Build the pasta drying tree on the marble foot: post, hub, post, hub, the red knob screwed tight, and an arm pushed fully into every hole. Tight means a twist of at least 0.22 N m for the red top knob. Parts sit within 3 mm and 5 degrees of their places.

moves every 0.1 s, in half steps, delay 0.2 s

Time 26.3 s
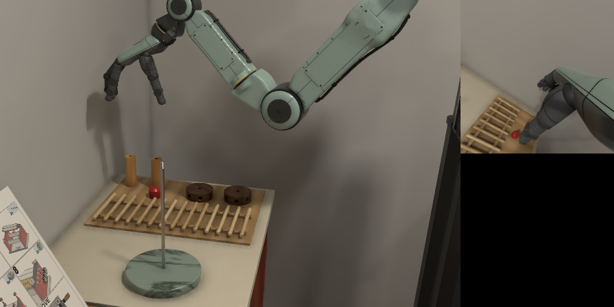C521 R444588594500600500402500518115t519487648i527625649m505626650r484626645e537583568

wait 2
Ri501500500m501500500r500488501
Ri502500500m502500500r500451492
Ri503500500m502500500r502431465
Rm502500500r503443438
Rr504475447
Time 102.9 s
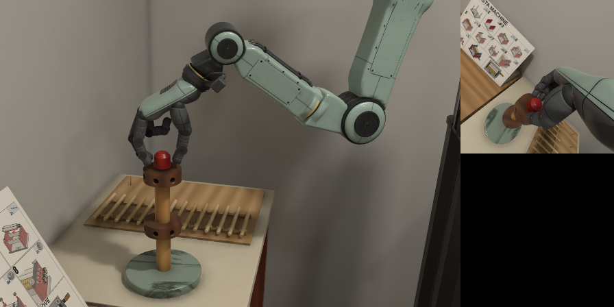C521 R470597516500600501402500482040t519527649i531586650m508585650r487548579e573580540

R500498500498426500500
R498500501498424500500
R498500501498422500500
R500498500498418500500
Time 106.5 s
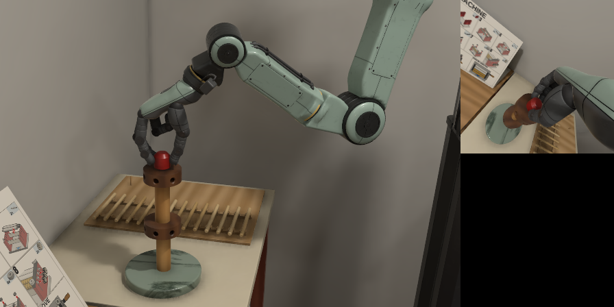C521 R470597516500600500403500526026t519533648i531578650m508578650r487552568e572580537

R500500502500582500500
R500498502500576500500
R500498500502562499500
R500498500502534499500
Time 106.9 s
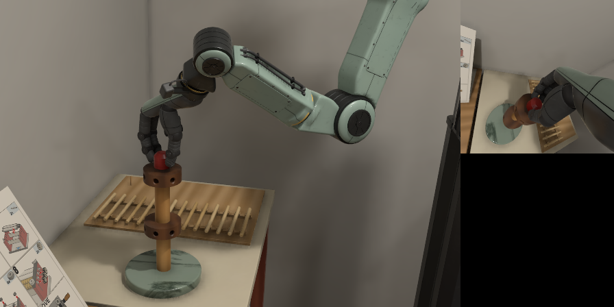C521 R469597516499600499435500576026t519533649i531577650m508578650r487552568e565577530

hold
hold
R501498502500500500500
Rt500509498i499495499m500495498r499500499
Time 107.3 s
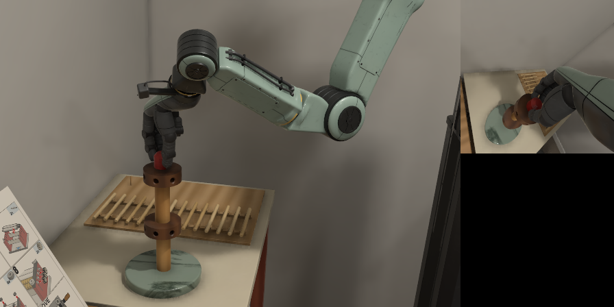C521 R469597516499600500453500588026t519533649i531577650m508578650r487552568e558574526

Rt500505499i500498500m500497499
Rt500501500i500500499m500499500r501500500
R502500500500498500500t500499500i500501500m500501500r501500501
R502500500500494500500
R500500500500480500500t500499500i500501500m500501500
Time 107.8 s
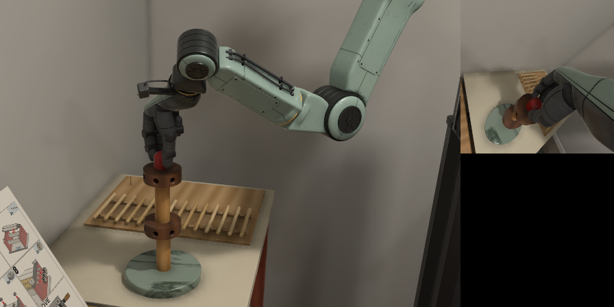C521 R470597516499600500453500588029t519531649i531579649m508579650r487552568e558574526

R500500500500456500500i500501500m500501500
R500500500500434500500t500495500i500505500m500505500
R501500502500422500500i500505500m500506500r500498505
R501500502498420500500t500497500r500499506
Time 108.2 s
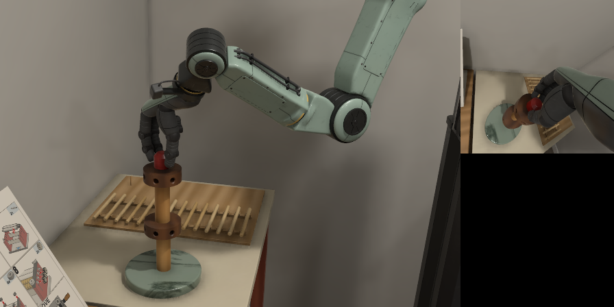C521 R469597516500600500428500570033t519529649i531581650m508581650r487552568e564577530

R500500500498422501500i500502500r499499506
R500500498500424502500r500499506
R500500498500426502500r500498505
R500498500498426501500
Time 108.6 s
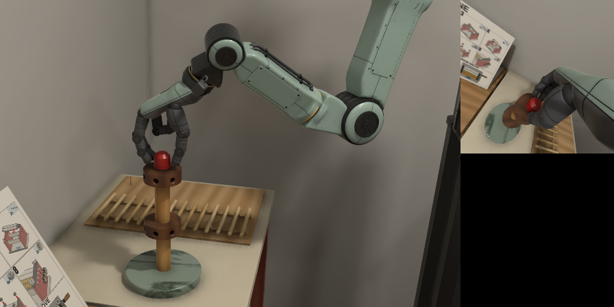C521 R470597516500600501402500518040t519526649i531585650m508586650r487550576e572580537

R500498502498426501500
R500500502498426500500r500500501
R498500500498426500500
R498498500498424500500
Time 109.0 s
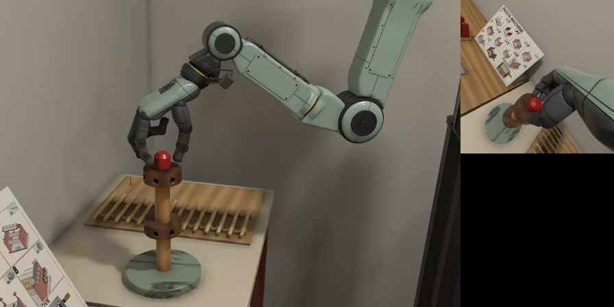C521 R470597516500600501407500463040t519526649i531585650m508586650r487548579e571580541

R500498500498422500500
R500498500498420500500
R500498500498414500500
R498498501498412500500
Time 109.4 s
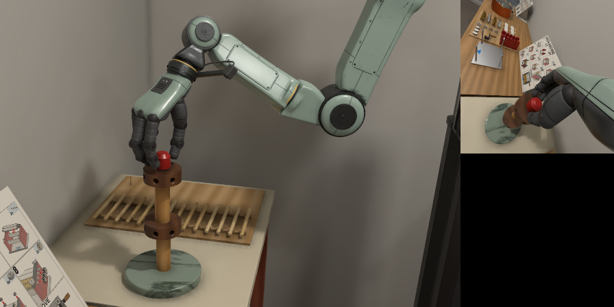C521 R470597516499600501443500418040t519526649i531585650m508586650r487548580e560577544

R498498501499420498500
R498498500500434498500
R500498498500462498500
R502498499499486498500
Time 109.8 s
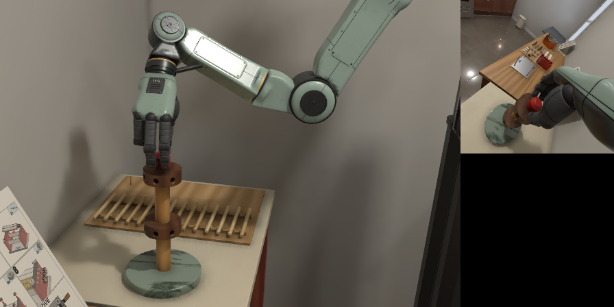C521 R469597516499600500499500400040t519526649i531585650m508586650r487548580e545570545

hold
hold
R498500501500502500500t501502500i499499500m500498500
Rt501506500i499496500m500494500
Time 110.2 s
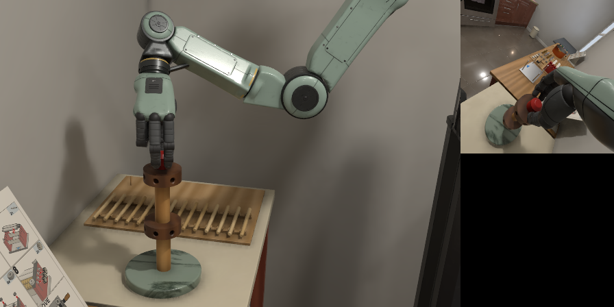C521 R470597516500600500505500400040t519526649i531585650m508586650r487548580e543569545

Ri500496500
R500500500500502500500t500505500i500496500m500494500
Rt500504500i500496500m500494500
R502500500500502500500t499500500i500496500m500499499
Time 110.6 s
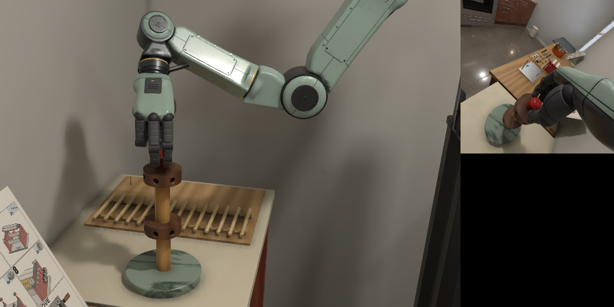C521 R469597516500600500504500400030t520532649i531581650m508580650r487548580e543569545

R500502500500506500500t500502500i500499500m500498499
R500502500500512500500t501507498i500498499m500495498r500500498
R500500500500532500500t501513497i499497499m500493498r500500496
R500500500502556500500t501510497m500495498
